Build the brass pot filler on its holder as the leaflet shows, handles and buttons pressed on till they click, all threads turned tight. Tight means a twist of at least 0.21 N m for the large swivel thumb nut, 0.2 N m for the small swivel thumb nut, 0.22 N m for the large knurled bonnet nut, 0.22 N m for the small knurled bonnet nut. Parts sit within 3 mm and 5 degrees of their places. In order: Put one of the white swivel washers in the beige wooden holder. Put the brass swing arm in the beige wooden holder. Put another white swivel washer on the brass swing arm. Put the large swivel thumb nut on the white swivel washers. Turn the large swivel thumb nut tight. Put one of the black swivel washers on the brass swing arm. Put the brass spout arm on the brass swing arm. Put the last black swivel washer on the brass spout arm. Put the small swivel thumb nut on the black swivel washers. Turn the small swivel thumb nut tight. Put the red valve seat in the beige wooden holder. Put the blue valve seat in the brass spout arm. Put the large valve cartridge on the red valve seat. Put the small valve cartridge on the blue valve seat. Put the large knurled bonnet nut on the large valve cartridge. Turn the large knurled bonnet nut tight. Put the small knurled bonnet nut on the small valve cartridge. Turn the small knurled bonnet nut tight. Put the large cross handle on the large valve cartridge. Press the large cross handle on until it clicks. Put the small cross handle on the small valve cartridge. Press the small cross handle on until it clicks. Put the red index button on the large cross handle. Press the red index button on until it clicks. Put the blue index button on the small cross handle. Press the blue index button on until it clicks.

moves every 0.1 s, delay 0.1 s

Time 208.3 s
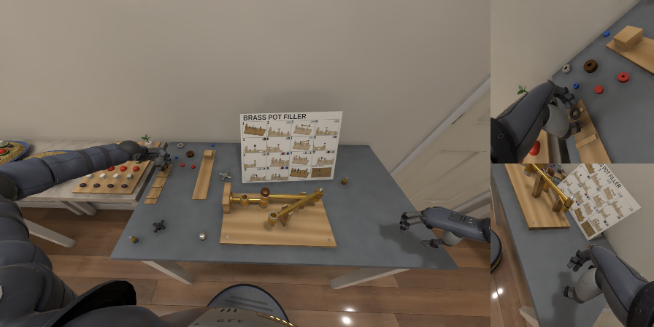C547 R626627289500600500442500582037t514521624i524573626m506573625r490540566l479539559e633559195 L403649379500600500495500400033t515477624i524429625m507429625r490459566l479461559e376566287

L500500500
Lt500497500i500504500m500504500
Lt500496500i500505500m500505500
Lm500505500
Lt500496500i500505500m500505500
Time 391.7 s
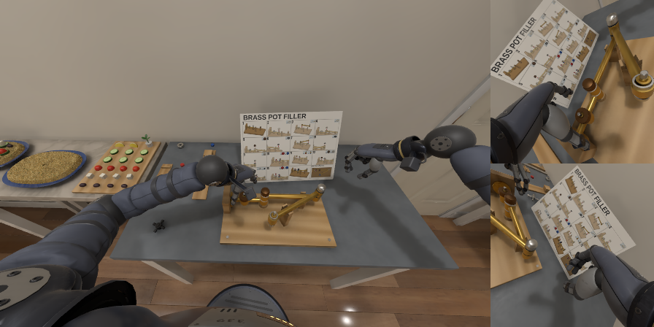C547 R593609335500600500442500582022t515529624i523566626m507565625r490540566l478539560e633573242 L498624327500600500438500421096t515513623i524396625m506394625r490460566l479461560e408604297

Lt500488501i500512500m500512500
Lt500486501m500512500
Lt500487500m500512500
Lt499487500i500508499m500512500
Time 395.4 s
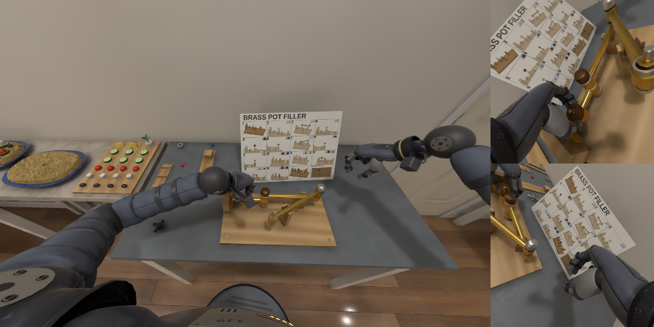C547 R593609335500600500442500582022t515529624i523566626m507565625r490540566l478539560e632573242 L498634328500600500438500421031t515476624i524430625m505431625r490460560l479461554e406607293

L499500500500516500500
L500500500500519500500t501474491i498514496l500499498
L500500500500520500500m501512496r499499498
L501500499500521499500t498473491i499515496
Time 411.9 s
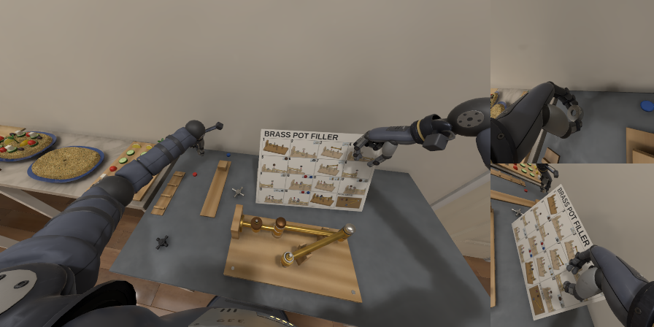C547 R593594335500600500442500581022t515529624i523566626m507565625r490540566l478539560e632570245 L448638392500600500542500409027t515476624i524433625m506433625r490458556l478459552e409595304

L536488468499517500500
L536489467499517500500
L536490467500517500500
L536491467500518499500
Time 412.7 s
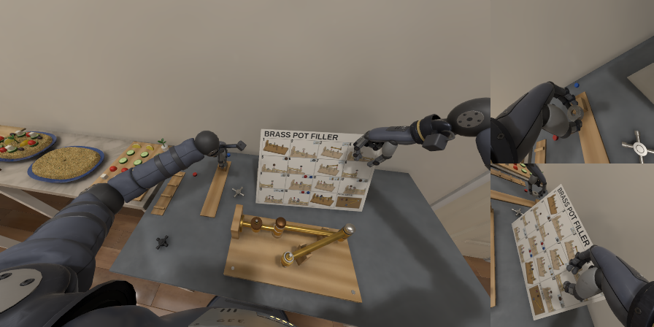C547 R593594335500600500442500581022t515529624i523566626m507565625r490540566l478539560e633570245 L479629363500600500492500400027t515476624i524433625m506433625r490457555l478458551e406596302

L524494476499512500500
L517495482499508499500
L511497488500506499500
L505499494500503500500
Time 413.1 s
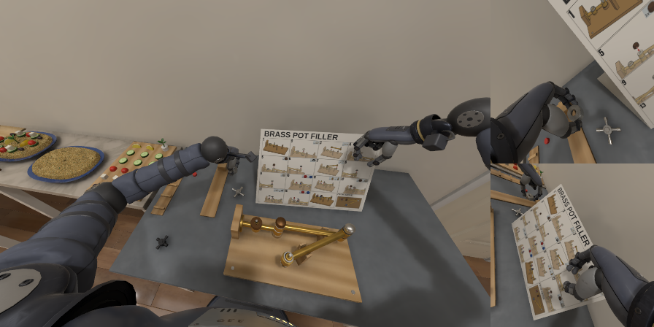C547 R593594335500600500442500581022t515529624i523566626m507565625r490540566l478539560e632570245 L488626353500600500476500403027t515476624i524433625m506433625r490457555l478458551e408597302

hold
hold
hold
B496500501
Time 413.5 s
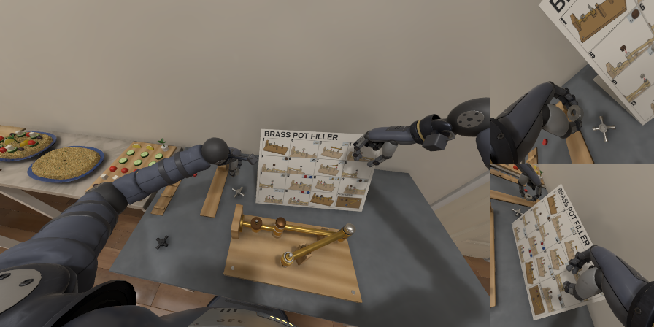C547 R593594335500600500442500581022t515529624i523566626m507565625r490540566l478539560e632570245 L489626353500600500475500403027t515476624i524433625m506433625r490457555l478458551e408597302

B484500505
B469500511
B456499516
B449499518
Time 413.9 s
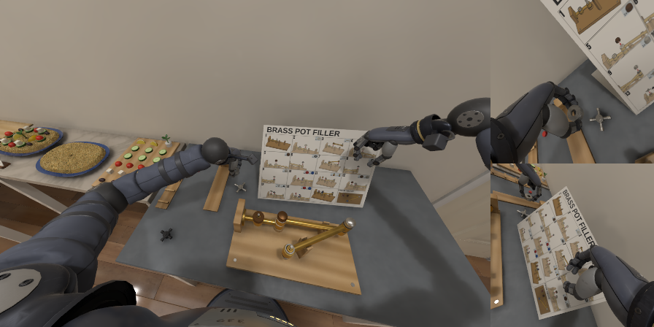C548 R593594334500600499442500581022t515529624i523566626m507565625r490540566l478539560e632570244 L489627352500600499475499403027t515475624i524433625m506433625r490457555l478458551e408597301

B450499516
B458499513
B471500509
B487500503
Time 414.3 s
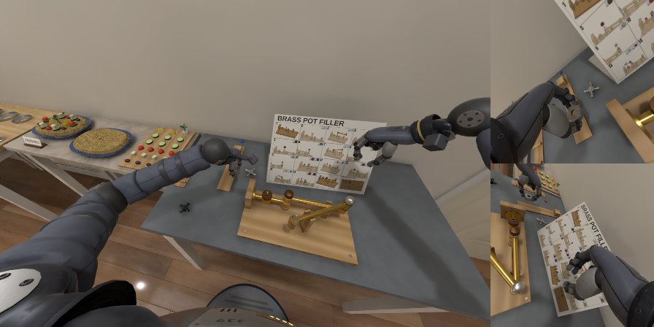C547 R593593335500600500442500581022t515529624i523566626m507565625r490540566l478539560e633570247 L489626353500600500475500403027t515476624i524433625m506433625r490457555l478458551e409597304

hold
L501502503
hold
hold
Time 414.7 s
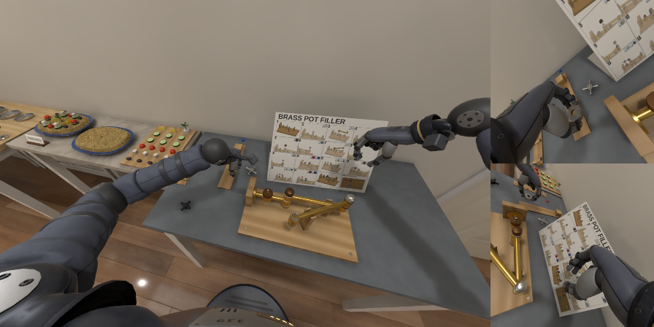C548 R593594334500600500442500581022t515529624i523566626m507565625r490540566l478539560e632570244 L489627352500600500475500403027t515475624i524433625m506433625r490457555l478458551e408597301

hold
hold
hold
L506494495500502500500
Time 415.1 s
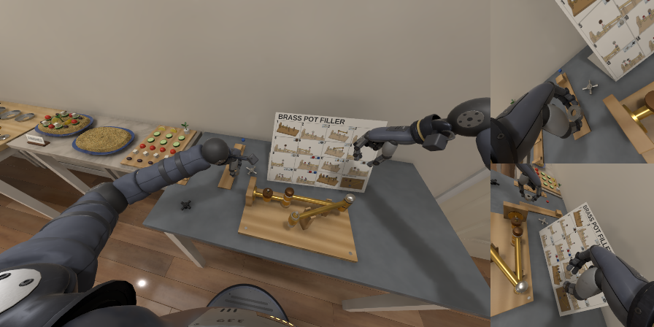C547 R593594335500600500442500581022t515529624i523566626m507565625r490540566l478539560e632570245 L489626353500600500475500403027t515476624i524433625m506433625r490457555l478458551e408597302

L514486486500505500500
L522479477500507500500
L527476470500508500500
L531476467500509500500
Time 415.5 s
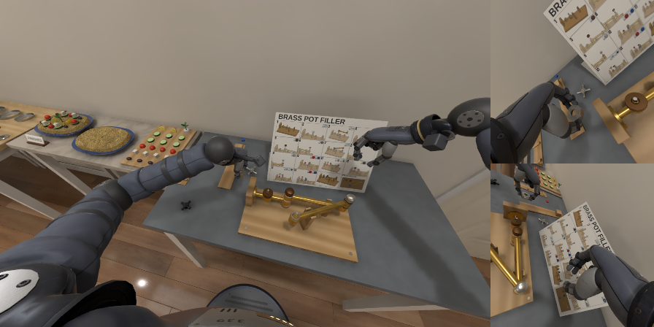C547 R593594335500600500442500581022t515529624i523566626m507565625r490540566l478539560e633570245 L498619343500600500466500406027t515476624i524433625m506433625r490457555l478458551e414596306

L532478466500508500500
L533482464500507500500
L534484462499507500500e535497512
L535487462499507500500
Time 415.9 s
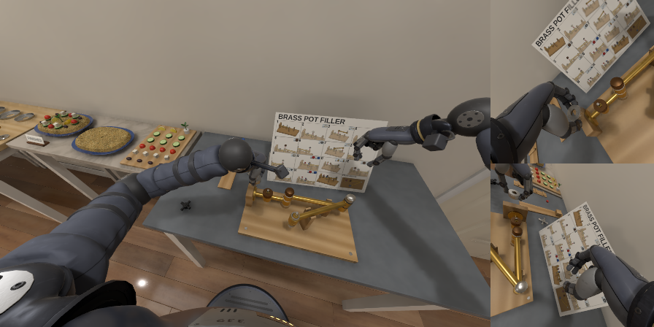C547 R593594335500600500442500581022t515529624i523566626m507565625r490540566l478539560e632570245 L512610327500600500455500411027t515476624i524433625m506433625r490457555l478458551e427596311

L536490463500506500500
L536494463500505500500e541493508
L535496463500505500500e536480512
L531499467500505500500e531474513
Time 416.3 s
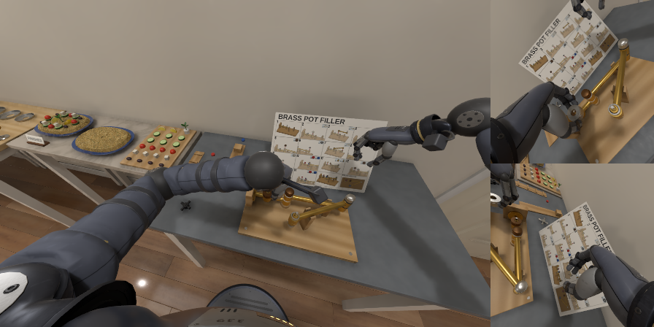C547 R593594335500600500442500581022t515529624i523566626m507565625r490540566l478539560e632570245 L528607311500600500448500415027t515476624i524433625m506433625r490457555l478458551e445592315

L526502473499504500500e526475510
L519504482499503500500t503481495i498510498e518479507
L512503489e510483506
L505502494e504487505
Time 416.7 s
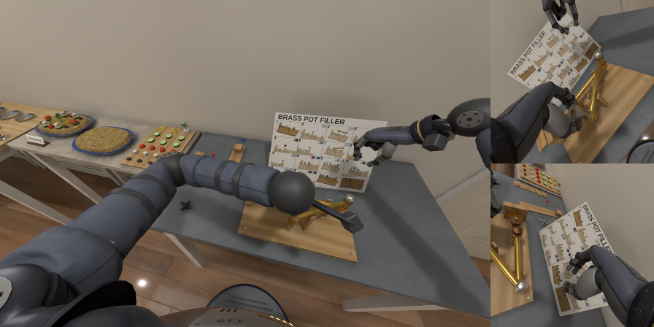C547 R593594335500600500442500581022t515529624i523566626m507565625r490540566l478539560e632570245 L536609302499600500444500417027t516476624i524433626m506433625r490457555l478458551e453582318

L502501498e501492503
Le499495502
hold
L499500500
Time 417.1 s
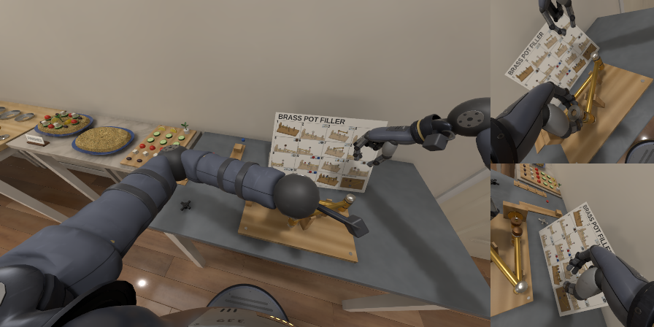C547 R593594335500600500442500581022t515529624i523566626m507565625r490540566l478539560e632570245 L537609302500600500444500417027t516476624i524433626m506434625r490457555l478458551e454579319

hold
hold
L500502500
L500504500
L500506500
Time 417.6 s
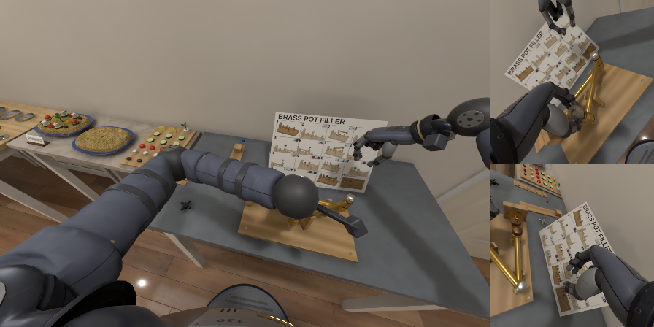C547 R593594335500600500442500581022t515529624i523566626m507565625r490540566l478539560e632570245 L537610302500600500444500417027t516476624i524433626m506434625r490457555l478458551e454580319

L499507500
L499508500
L500508500
L500509500t501481495
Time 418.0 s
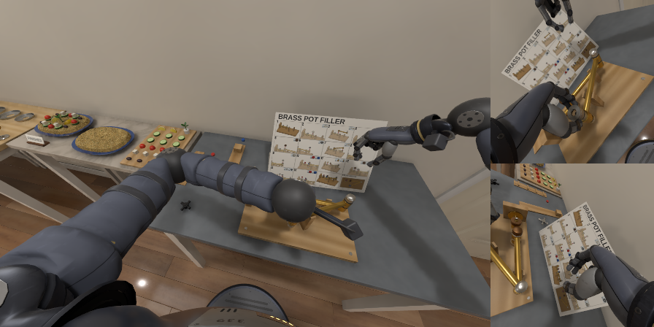C547 R593594335500600500442500581022t515529624i523566626m507565625r490540566l478539560e632570245 L537613302500600500444500417027t516476624i524433626m506434625r490457555l478458551e453582318

L500509500
L500507500
L499505500
L499503500
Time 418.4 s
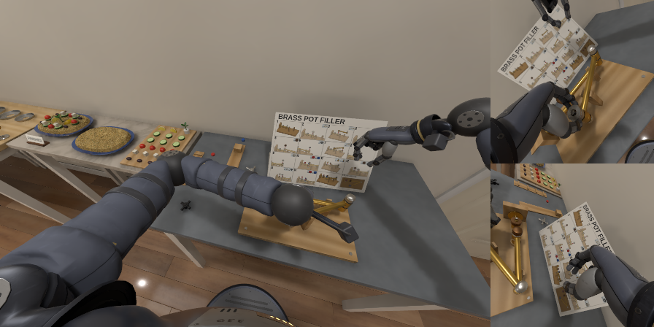C547 R593594335500600500442500581022t515529624i523566626m507565625r490540566l478539560e632570245 L537617302500600500444500417027t516476624i524433626m506434625r490457555l478458551e452584318

hold
hold
L499500499t500490498i499505499m500504499
L499500499500504500500t499500500i500501500m500501500
L499500499500523500500t500499500i500501500m500501500
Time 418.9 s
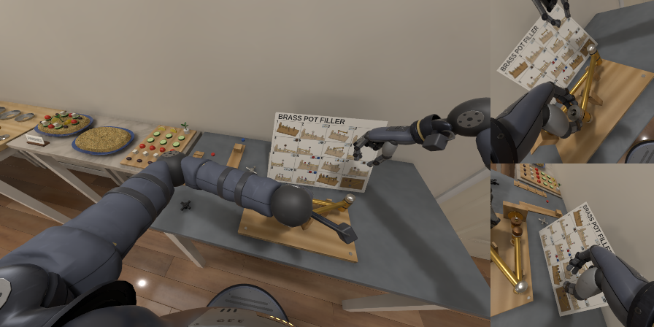C547 R593594335500600500442500581022t515529624i523566626m507565625r490540566l478539560e632570245 L537617302500600500442500418029t516476625i524432626m506433626r490457555l478458551e451584318

L499500499500543500500t500499500e462486506
L498500499500552500500
L498501499499553500500e468478505
L499501499499549499500
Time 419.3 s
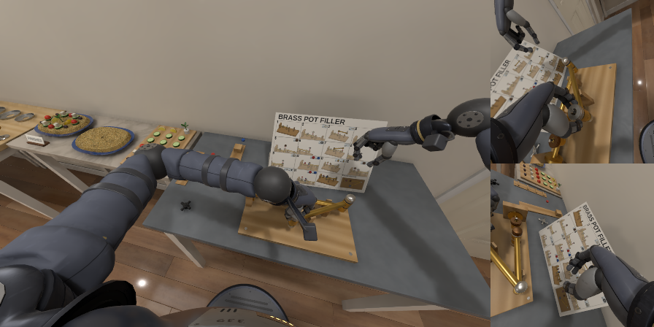C548 R593594335500600500442500581022t515529624i523566626m507565625r490540566l478539560e633570245 L537617302499600500403499475030t516476625i524430626m506432626r490457555l478458551e437576320

L499500499499545499500i499505499m500504499
L499500499499544499500
L499500500499544500500t500498500i499506499m500504499
L499500500500542500500t500503500i500502499m500500499
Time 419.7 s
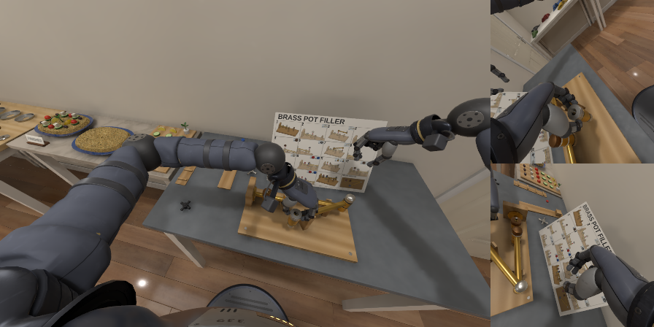C547 R593594335500600500442500581022t515529624i523566626m507565625r490540566l478539560e632570245 L537617302500600500409499540030t515476625i524430626m506432626r490457555l478458551e437573321

L498500499499528499500t500507500i500496499m501494499r500502504l500502503
L498500499499511499500t500508499i499495498m501492498l500501503
Lt500504500i499495499m501493499r500502507l500501503
Lt499500500i500497500m500497500r500500504l501502505
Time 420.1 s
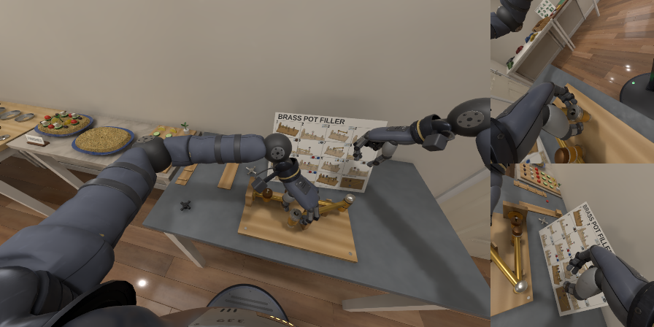C547 R593594335500600500442500581022t515529624i523566626m507565625r490540566l478539560e633570245 L537617302501600500421501562043t515483624i523426625m507425624r490459560l478459554e441574321

Lt500498500r500500503l501502505
L501498500r500500502
L500491500m500501501r500500502
L499483500r500500502l500500501
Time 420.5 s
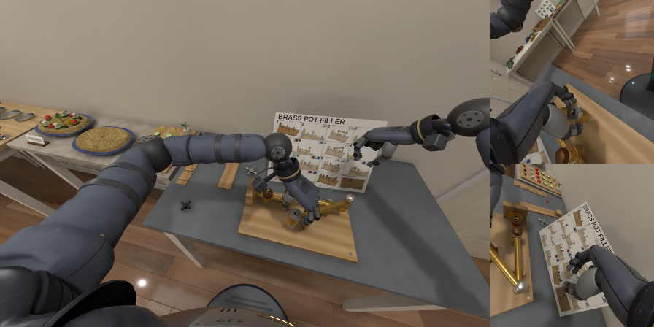C547 R593594335500600500442500581022t515529624i523566626m507565625r490540566l478539560e632570245 L537616302500600500421501562042t515481624i524425625m507424625r490459564l479461558e441573321

L498481499499496498500r500500502l500500501
L498483497498493496500
L497488496497490494500r500501501e482499499
L496493495496488493500e478503497
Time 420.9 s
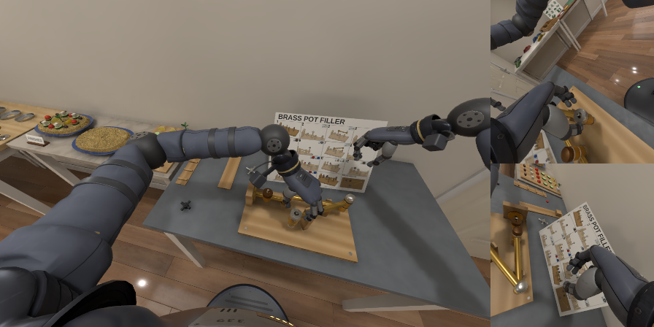C547 R593594335500600500442500581022t515529624i523566626m507565625r490540566l478539560e632570245 L536608301506600497416507554041t515481624i524425625m507425626r490459566l478461559e436571322

L495497495495487492500e477507495
L495498495494487492500
L495499495494488493500
L496498495494488493500
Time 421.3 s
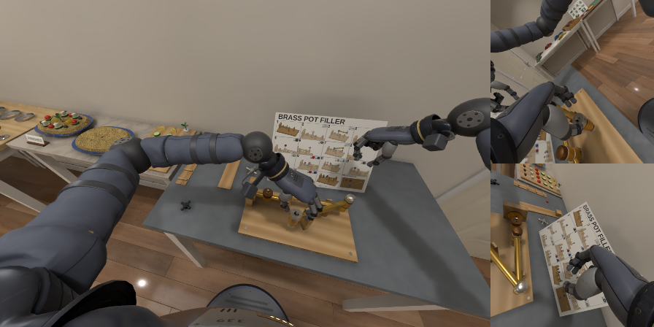C547 R593594335500600500442500581022t515529624i523566626m507565625r490540566l478539560e633570245 L535607298518598491409520536041t515481624i524425625m507425626r490460566l478461559e426575319

L497499495494488493500
L497499495494489494500
L497500496494491495500
L498500497496494496500
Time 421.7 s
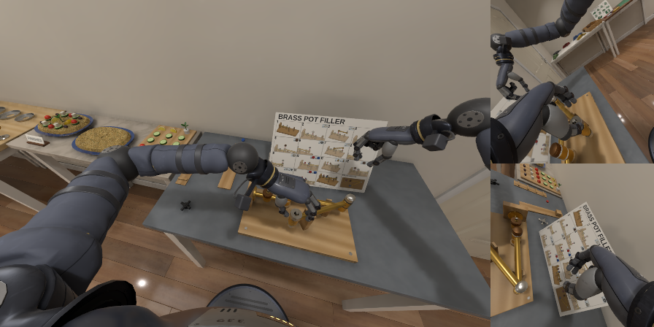C547 R593594335500600500442500581022t515529624i523566626m507565625r490540566l478539560e633570245 L534607296529595486407531518041t515481624i524425625m507425626r490460566l478461559e419579316

L499500498498497498500
hold
L500500500
hold
hold
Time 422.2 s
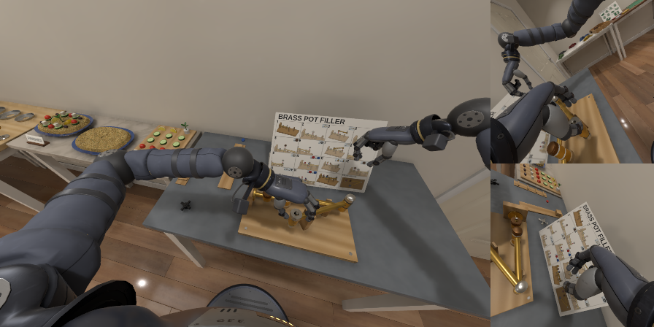C547 R593594335500600500442500581022t515529624i523566626m507565625r490540566l478539560e632570245 L534607296531594485407533515041t515481624i524425625m507425626r490460566l478461559e418580315

Lt512494501i501491501m500496501r500500501
Lt539475494i502471497m500479503r500501513l500500504
Lt552454479i503448485m499457499r497477546l498495526
Lt540438462i502446475m498440486r493427549l488462544
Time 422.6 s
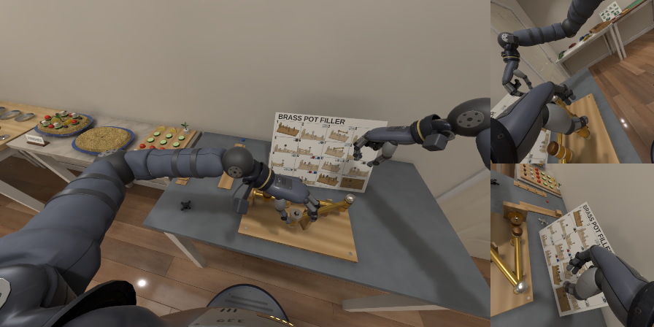C547 R593594335500600500442500581022t515529624i523566626m507565625r490540566l478539560e632570245 L534607296531594485407533515046t552461620i526396623m507404629r490461584l477463567e418580315

Lt504436455i500465479m498446476r493397516l485425528
Lt487455467i500483486m498471483r495417486l485426503
Lt489481485i500493493l488456486
Lt496499500i497504505m499505505r500491492
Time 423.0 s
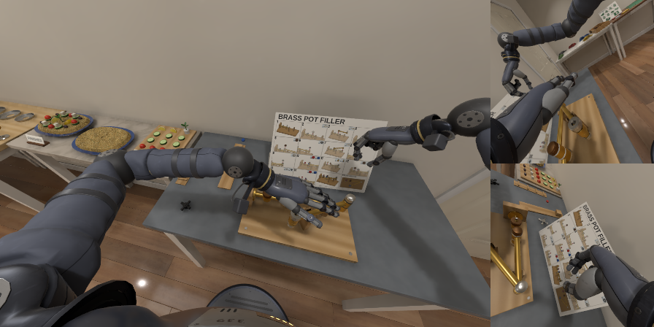C547 R593594335500600500442500581022t515529624i523566626m507565625r490540566l478539560e632570245 L534607296531594485407533515027t559398575i526359600m504354608r482358600l463385593e418580315

Lt499514511i491534524m499539518r501517513l499504502
Lt490527514i490568529m500585503r504565520l504534514
Lt477539509i494581517m502592466r506596490l512570498
Lt466544495i499561502m503561449r506580454l515570469
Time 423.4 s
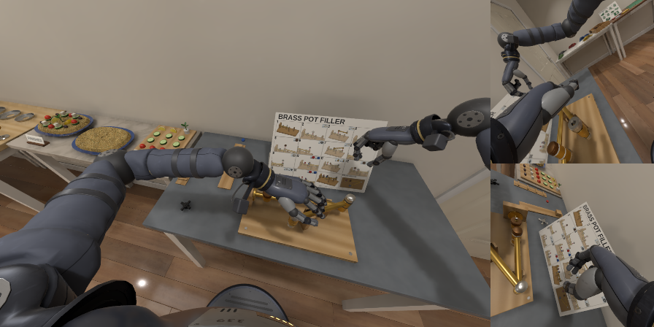C547 R593594335500600500442500581022t515529624i523566626m507565625r490540566l478539560e632570245 L534607296531594485407533515000t548423589i516420629m504436613r487421618l469418604e418580315

Lt475530493i502532496r503540452l508543457
Lt485518493i501510498l505512472
Lm500500496r501501493l503500490
Lt498503499r500499495l501499496
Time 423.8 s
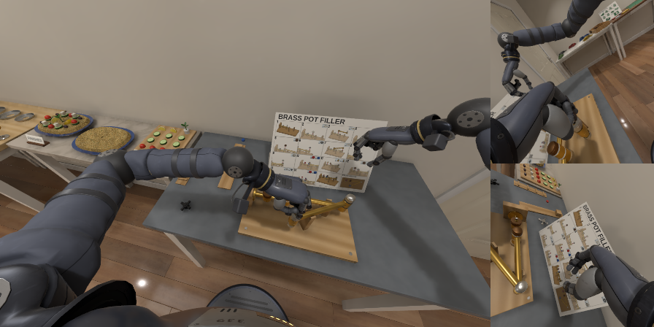C547 R593594335500600500442500581022t515529624i523566626m507565625r490540566l478539560e632570245 L534607296531594485407533515000t523454581i517450625m506456575r490461570l477462563e418580315

L500506500t498502499i500502499m500500499r500499496l501499497
L500513500
L500518500
L499520500
